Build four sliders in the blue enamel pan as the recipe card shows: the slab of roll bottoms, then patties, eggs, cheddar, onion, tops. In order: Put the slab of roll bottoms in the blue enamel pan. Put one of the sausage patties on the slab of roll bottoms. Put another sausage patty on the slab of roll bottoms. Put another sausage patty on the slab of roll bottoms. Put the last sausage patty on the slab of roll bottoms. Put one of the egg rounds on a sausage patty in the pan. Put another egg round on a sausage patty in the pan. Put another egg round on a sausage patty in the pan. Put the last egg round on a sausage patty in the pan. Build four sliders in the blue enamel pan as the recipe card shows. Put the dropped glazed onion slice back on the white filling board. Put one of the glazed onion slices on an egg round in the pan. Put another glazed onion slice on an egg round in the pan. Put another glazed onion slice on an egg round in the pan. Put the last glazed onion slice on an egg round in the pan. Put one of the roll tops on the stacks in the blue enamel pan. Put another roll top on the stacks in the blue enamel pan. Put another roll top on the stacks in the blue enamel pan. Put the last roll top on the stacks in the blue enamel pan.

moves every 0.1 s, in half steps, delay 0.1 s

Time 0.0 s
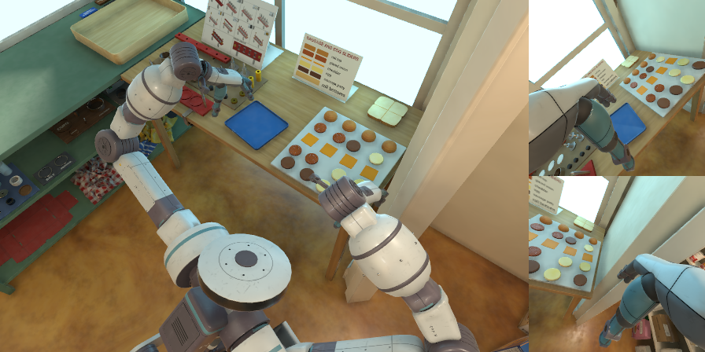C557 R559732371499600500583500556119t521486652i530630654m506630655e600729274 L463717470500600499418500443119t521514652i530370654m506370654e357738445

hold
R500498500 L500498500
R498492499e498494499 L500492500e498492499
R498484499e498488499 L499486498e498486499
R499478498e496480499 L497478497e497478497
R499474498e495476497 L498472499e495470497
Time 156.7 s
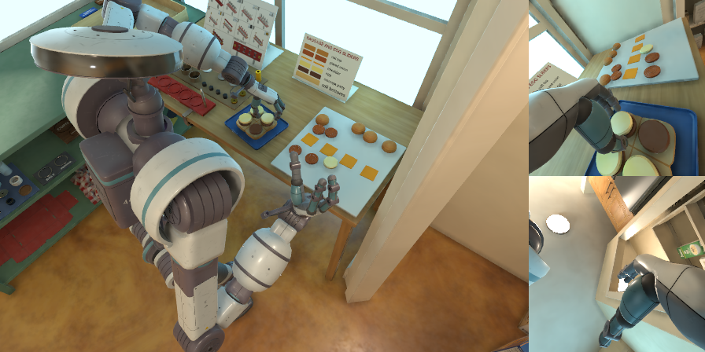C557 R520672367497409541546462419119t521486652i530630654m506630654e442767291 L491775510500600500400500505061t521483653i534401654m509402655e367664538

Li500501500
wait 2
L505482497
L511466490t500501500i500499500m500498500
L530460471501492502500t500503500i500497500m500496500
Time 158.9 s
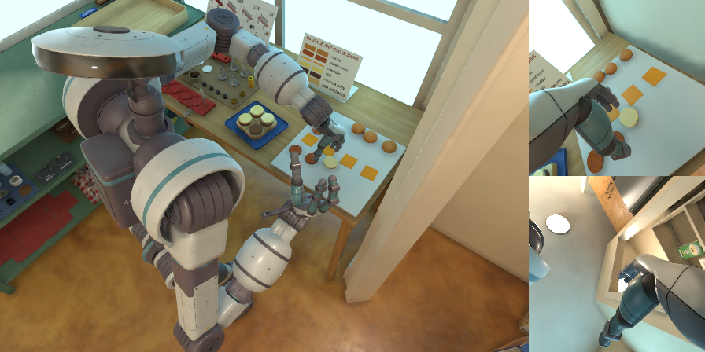C557 R521672366497409541546463419119t521486652i530630654m506630654e442768292 L549767452482597484428476435087t521496653i534389655m509388655e455679520

L501504498t500509500i500492500m500491500
L499500502500500500500i500495500
Li500498500
hold
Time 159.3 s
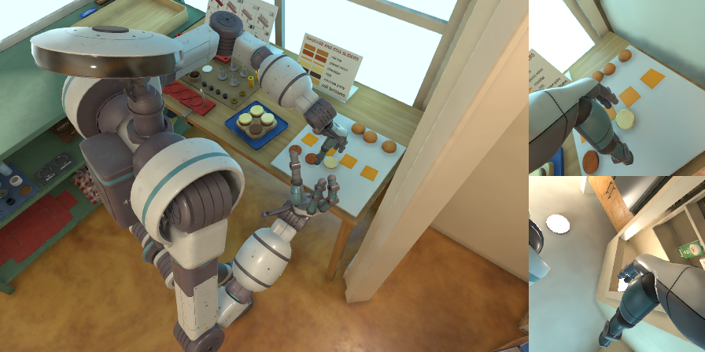C557 R520672367497409541546462419119t521486652i530630654m506630654e442767291 L550768451482597484429476434109t521507653i534378655m509377655e457680518

L500502500
L501508498500494500500
L502516494500488500500
L503526490500484500500
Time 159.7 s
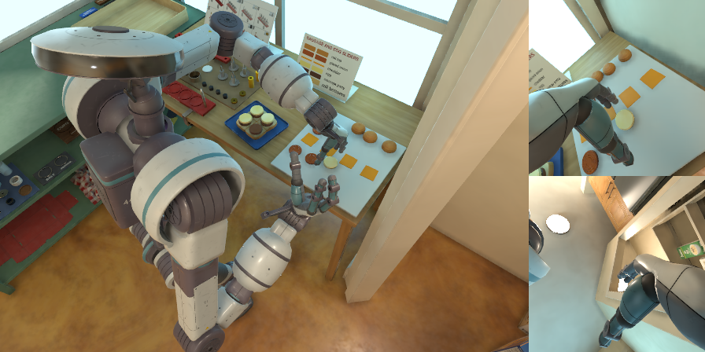C557 R520672367497409541546462419119t521486652i530630654m506630654e442767291 L551769451482597483430476432110t521507653i534377655m509377655e457681518

L503530490500486500500
L495532488500492500500
L489526487500500500500e503512497
L485514486501510498500e498500501
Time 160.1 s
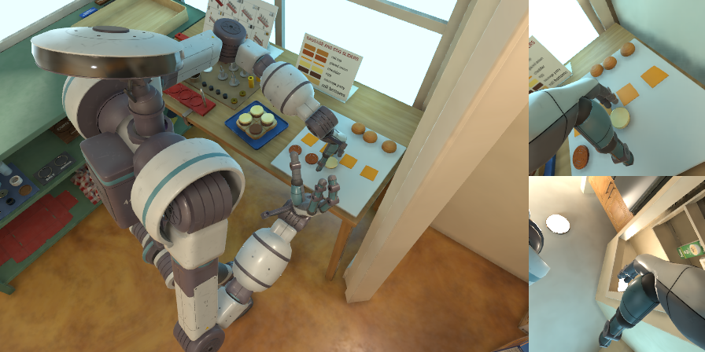C557 R520672367497409541546462419119t521486652i530630654m506630654e442767291 L551775449484597481437475426110t521507653i534377655m509377655e459686515

L483504485501518498500e492494506
L480500489500526500500e487490511
L478502490500534500500e484490514
L478500490498538499500e481486518
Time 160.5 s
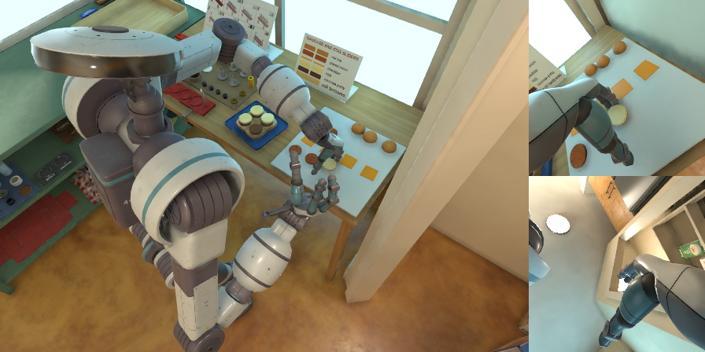C557 R520672367497409541546462419119t521486652i530630654m506630654e442767291 L547777446482597484428476434110t521507653i534377655m509377655e458685516

L477498494498536499500
L476500496500536500500
L476500496500536500500
L474500497498538501500
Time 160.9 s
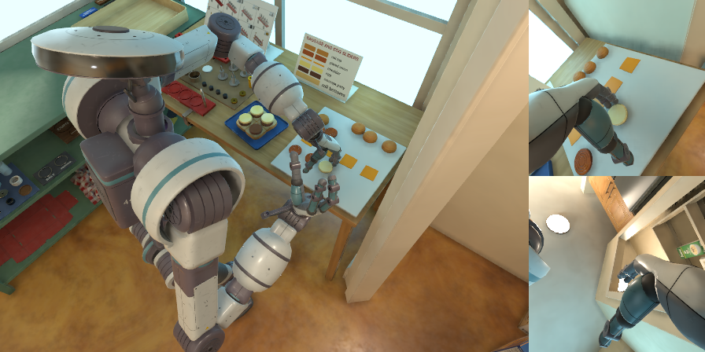C557 R520672367497409541546462419119t521486652i530630654m506630654e442767291 L542777444479597490413476457110t521507653i534377655m509377655e454682520

L473500499498538501500e476480519
L471500501498536499500e476478519
L467500502498536499500e475480518
L460500502500536500500e470482519
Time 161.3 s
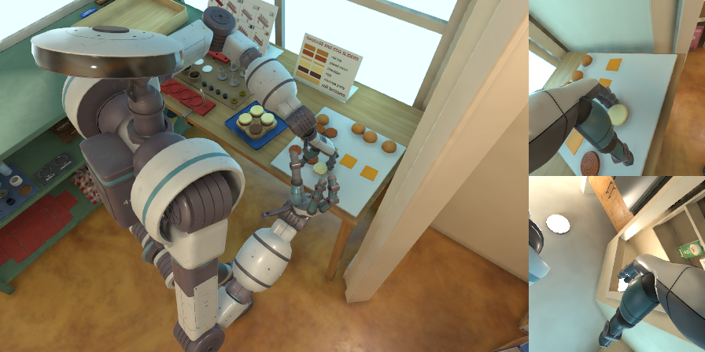C557 R520672367497409541546462419119t521486652i530630654m506630654e442767291 L536777444476597496405476483110t521507653i534377655m509377655e449679523

L453500506500534500500e465480522
L442500507498532501500
L432500513498530501500
L429498517500530500500
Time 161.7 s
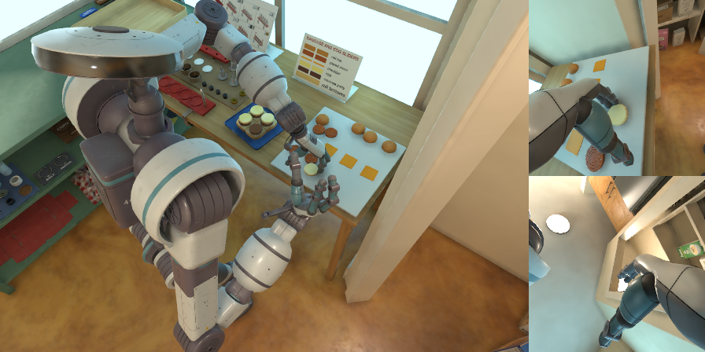C557 R520672367497409541546462419119t521486652i530630654m506630654e442767291 L526777446476597502403476508110t521507653i534377655m509377655e442675528

L428502520500530500500e446474525
L432500523499528502500
L435500526499522502500
L433502526499514502500
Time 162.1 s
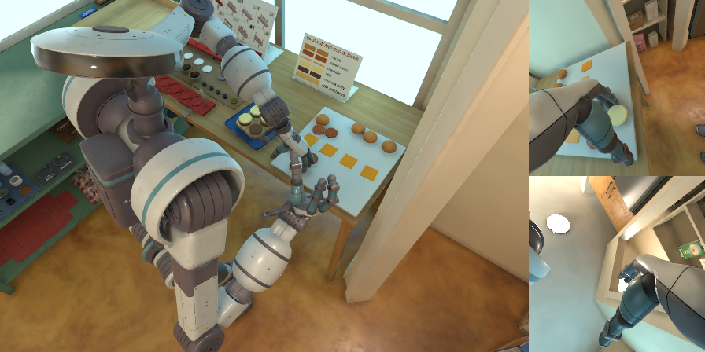C557 R520672367497409541546462419119t521486652i530630654m506630654e442767291 L511777450478597508407477529110t521507653i534377655m509377655e429670534

L433500526
L438500525499502502500e440488515
L447500521
L459500516
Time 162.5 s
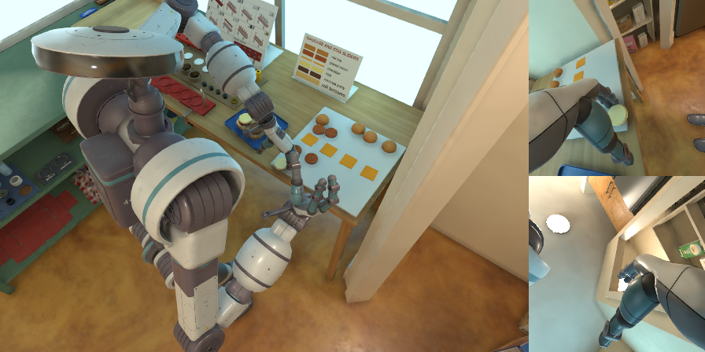C557 R520672367497409541546462420119t521486652i530630654m506630654e443767291 L497777455478597509409476535110t521507653i534377655m509377655e415668538

L468502512
L484500506499502502500
hold
hold
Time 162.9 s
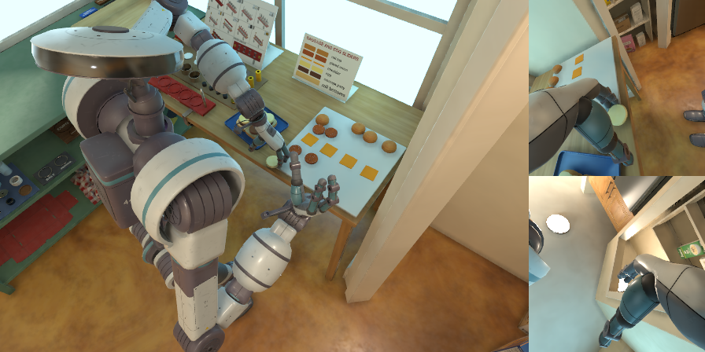C557 R520672367497409541546462419119t521486652i530630654m506630654e442767291 L490777458478597509410476536110t521507653i534377655m509377655e407667539

hold
L508498500500502500500t500497500i500502500m500503500
L516498500499508498500t500496501m500502500
L516500500497524495500t500499500i500501500m500501500
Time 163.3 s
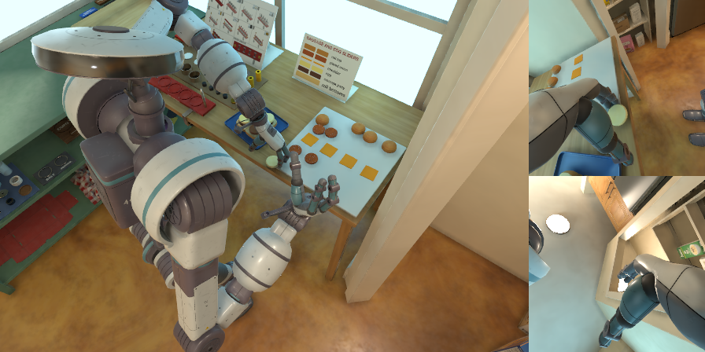C557 R520672367497409541546462419119t521486652i530630654m506630654e442767291 L490777458477597509410476537109t521507653i534377655m509377655e408667539

L513502499496540493500t500498500i500503500m500503500e521466497
L508502500494552492500t500498499i500505500m500505500
L507504498492558492500t500496500i500506500m500506500
L507506498491554494500t500494500i500504500m500505500e557430486
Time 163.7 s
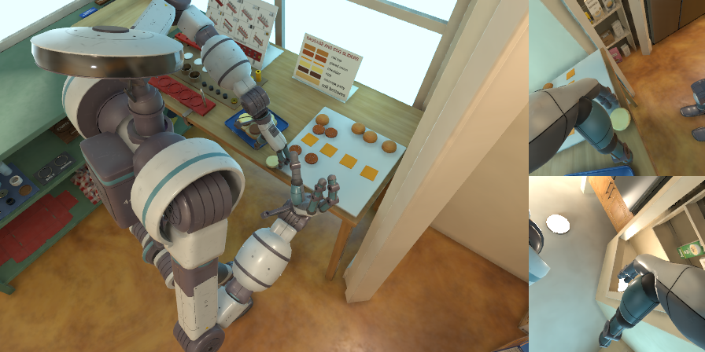C557 R520672367497409541546462419119t521486652i530630654m506630654e442767291 L494777458486598512426482564100t522503653i534383655m509382655e415657538

L506506500493546494500i500504500m500505500
L508504502493544494500t500495500i500505500m500505500e511502497
L504506499491546496500m500505500e473564509
L501504498490548497500t500497500i500505500m500505500e460594510
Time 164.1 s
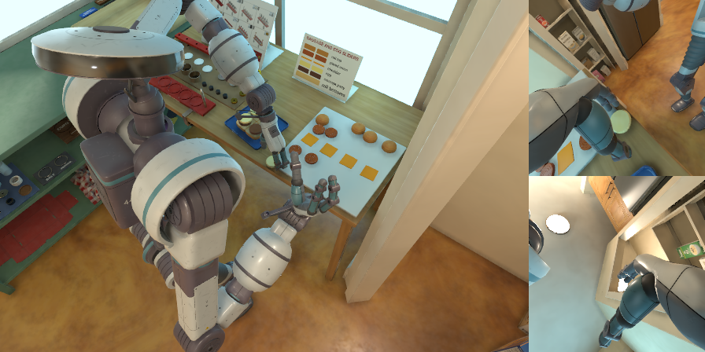C557 R521672366497409541546463419119t521486652i530630654m506630654e442767291 L496778458494599511449488585089t522497654i534388655m509387655e420652537

L500504500490552497500t500495500i500505500m500505500e472590505
L502506501490556497500t500492500i500505500m500505500
L503508497492554498500t500491500i500505500m500505500
L503508495494542498500t500497500i500505500m500505500
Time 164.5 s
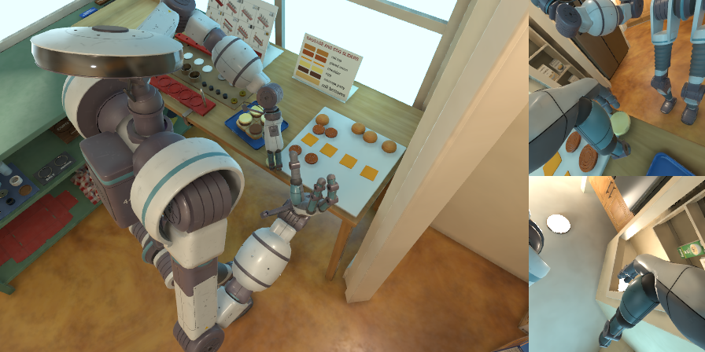C557 R520672367497409541546462420119t521486652i530630654m506630654e442768291 L495779457499600504484496599078t522492654i534394655m509393655e415670538

L501516496496526501500t500497500
L500524500i500501500e519512492
L500522500t500493499i500503500m500503499
Lt500500499i500501500m500501500
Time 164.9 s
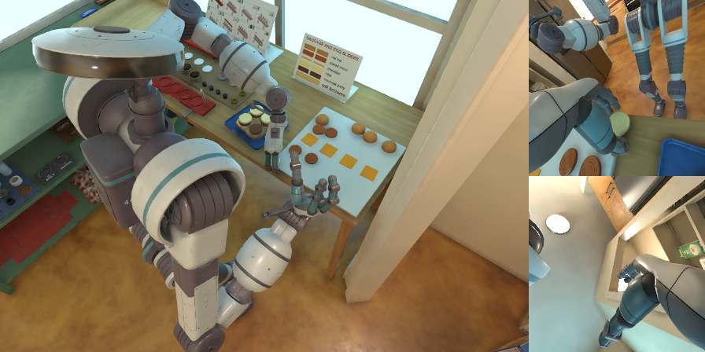C557 R520672367497409541546462419119t521486652i530630654m506630654e442768291 L496782456500600500506500600068t522487654i534398655m509398655e419675536

Lt500499500i500502500m500501500
L500500500t500502500i500499500m500499500
hold
Lt500497500i500503500m500503500
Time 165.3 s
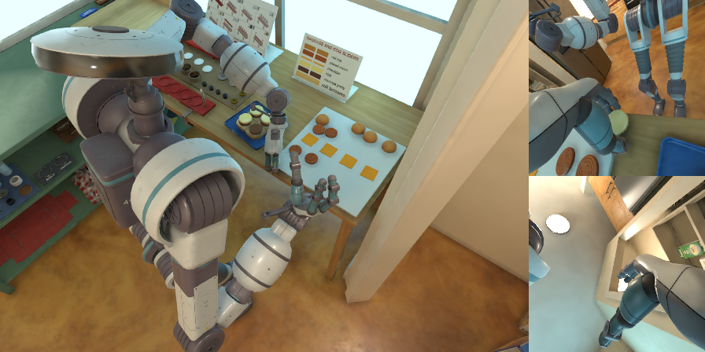C557 R520672367497409541546462419119t521486652i530630654m506630654e442767291 L496784456500600501506499600065t522485653i534399655m509399654e420675536

Lt500493500i500507500m500507500
Lt500490500i500510500m500510500
Lt500498500i500501500m500501500
Lt500498500i500501500m500501500
